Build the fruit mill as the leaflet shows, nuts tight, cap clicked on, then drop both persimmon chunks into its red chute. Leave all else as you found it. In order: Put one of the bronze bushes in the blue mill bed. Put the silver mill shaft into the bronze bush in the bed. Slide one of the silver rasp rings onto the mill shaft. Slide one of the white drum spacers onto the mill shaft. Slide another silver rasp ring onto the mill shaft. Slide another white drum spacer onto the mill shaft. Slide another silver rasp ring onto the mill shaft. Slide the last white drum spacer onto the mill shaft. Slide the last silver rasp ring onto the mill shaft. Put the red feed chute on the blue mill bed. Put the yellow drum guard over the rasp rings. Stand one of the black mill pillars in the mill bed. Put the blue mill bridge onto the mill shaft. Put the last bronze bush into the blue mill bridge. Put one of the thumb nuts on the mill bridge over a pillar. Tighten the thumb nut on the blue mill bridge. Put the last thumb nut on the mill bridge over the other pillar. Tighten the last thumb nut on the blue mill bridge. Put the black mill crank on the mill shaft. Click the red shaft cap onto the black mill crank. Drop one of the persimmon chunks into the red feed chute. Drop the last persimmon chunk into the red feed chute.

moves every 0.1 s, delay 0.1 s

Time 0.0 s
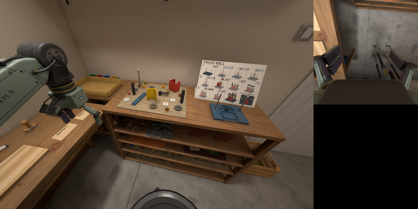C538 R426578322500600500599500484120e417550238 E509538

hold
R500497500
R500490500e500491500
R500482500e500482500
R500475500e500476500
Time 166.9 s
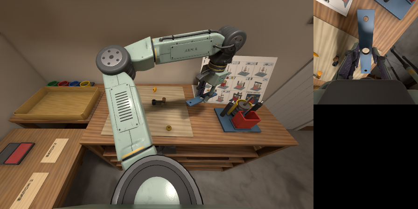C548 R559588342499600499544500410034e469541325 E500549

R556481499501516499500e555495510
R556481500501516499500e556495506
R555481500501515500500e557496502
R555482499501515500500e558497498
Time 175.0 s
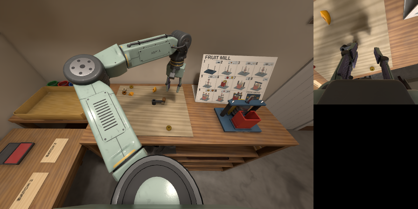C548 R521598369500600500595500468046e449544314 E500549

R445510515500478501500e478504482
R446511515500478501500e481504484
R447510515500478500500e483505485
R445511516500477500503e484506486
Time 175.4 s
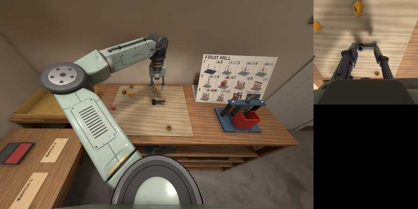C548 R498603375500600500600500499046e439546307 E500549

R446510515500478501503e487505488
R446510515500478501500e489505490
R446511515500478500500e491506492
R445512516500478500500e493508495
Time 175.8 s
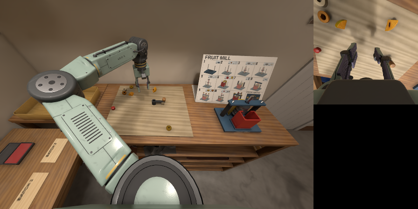C548 R475607382500600499595500531049e433548302 E500549

R446511516501478501500e495508498
R447512515501479501500e496509499
R450512514501486501500e497511501
R457514512e499511504
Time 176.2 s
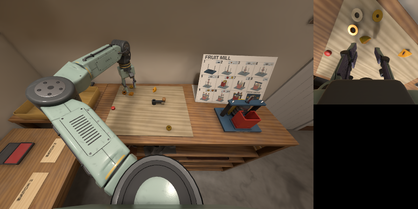C548 R453612388501600500580500559049e431552301 E500549

R474515507
R490516503
R500510501
hold
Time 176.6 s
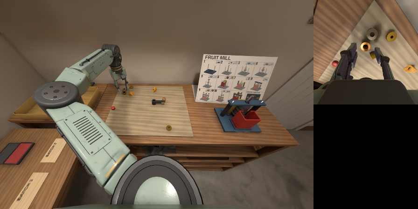C548 R440618392500600500577500563049e430556302 E500549

R501500500
hold
hold
hold
hold
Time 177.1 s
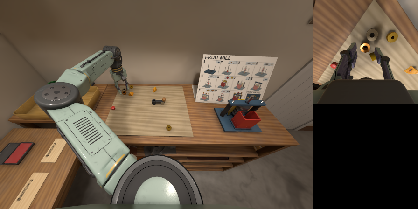C548 R441619392500600500578500563049e430557302 E500549

R500505500
R499510499
R499511499
R499509500499500500473
R500505500
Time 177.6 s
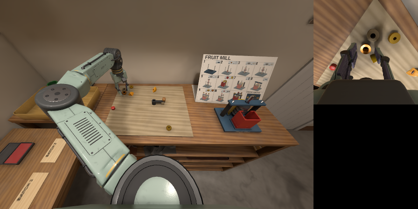C548 R440622391500600500578500563049e429558302 E500549

R500503500500500500500
hold
hold
hold
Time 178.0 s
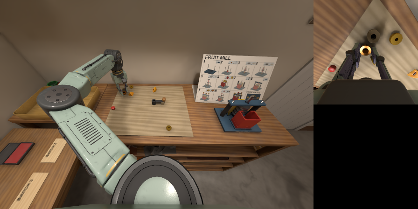C548 R440624391500600500578500563030e429559302 E500549

R501490500
R502479500
R505464499500501500490e505481500
R511458497500502500500e506477498
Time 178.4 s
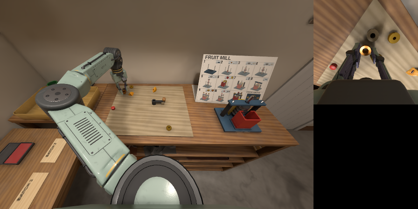C548 R441620391500600500578500563029e430558302 E500549

R526462493500507500500e505478497
R540473489500511500500e503483496
R550482486499514500500e504486498
R552487485499514499500e505490501
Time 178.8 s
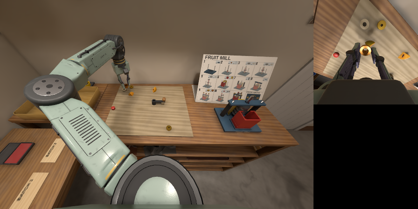C548 R451605389500600500583500556029e432549300 E500549

R554490485499514499500e506491502
R553490485500513499500e507492504
R554491485500514500500e509492506
R554490485500514500500e509501511
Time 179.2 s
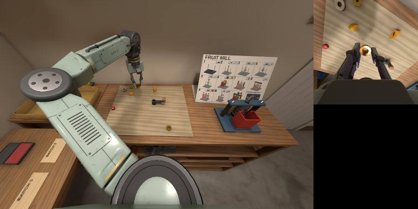C548 R473600382500600500592500538029e434545301 E500549

R555490485499514499500e511507516
R554491485499514499500
R552491486499513500500
R553490485500513500500
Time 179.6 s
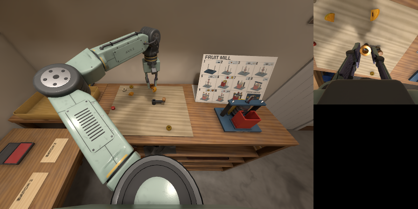C548 R495596376500600500598500519029e439545306 E500549

R554490485500514499500e522493516
R554490485500514499500e525491516
R554490485500514500500e528492518
R554490485500514500500e530495519
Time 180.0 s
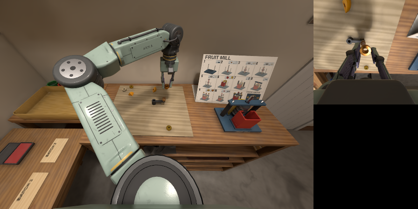C548 R517592370500600500600500499029e448542313 E500549

R553490485500514499500e532495518
R552490485500513499500e533495516
R554490485500513500500e537495516
R553490486500513500500e539495515
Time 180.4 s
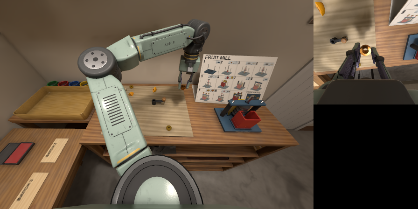C548 R540588363500600500598500479029e461540321 E500549

R553491485500514499500e541496514
R553490485500514499500e542497512
R554490485500514499500e545497510
R554490485500514500500e547497507
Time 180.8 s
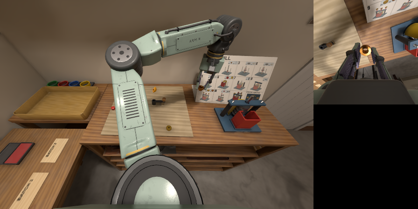C548 R562584357500600500592500461029e478539326 E500549

R552491485501513500500e547498505
R552490486501513499500e548500503
R553490486500514499500e549499499
R554491485500514500500e552499495
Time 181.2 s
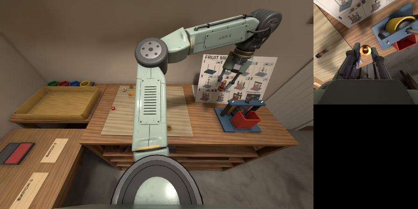C548 R584580351499600500583500444029e499538329 E500549

R553490485501513500500e553500492
R552491485501513499500e552502490
R548495486500512499500e548503488
R542500488500509499500e542504488
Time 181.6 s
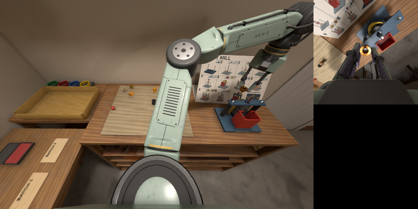C548 R606576345499600500570500428029e521538326 E500549

R526507494501505499500
R509512498
R500510501
hold
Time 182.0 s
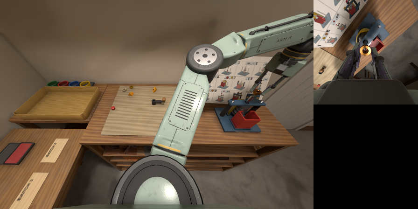C548 R618578341500600500563500422029e533540323 E500549

hold
hold
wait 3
R500502500
R500504500
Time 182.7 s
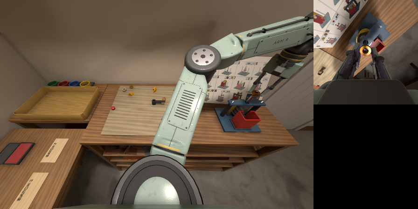C548 R618579341500600500563500423029e532541323 E500549

R500505500
R500505500
R500506500
R500506500
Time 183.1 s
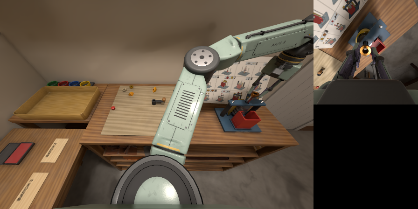C548 R618581341500600500563500423029e532541324 E500549

R500506500
R500505500
R500506500
R500506500
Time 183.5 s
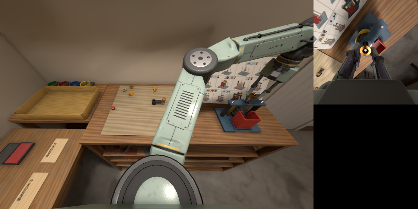C548 R618584341500600500563500423029e531543324 E500549

R500506500
R500505500
R500505500
R500505500
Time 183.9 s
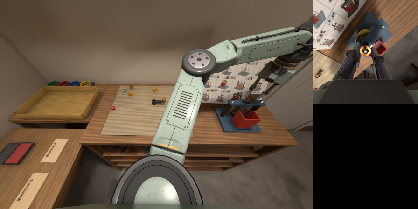C548 R618586341500600500563500423029e531544325 E500549

R500506500
R500506500e500499500
R500506500
R500505500
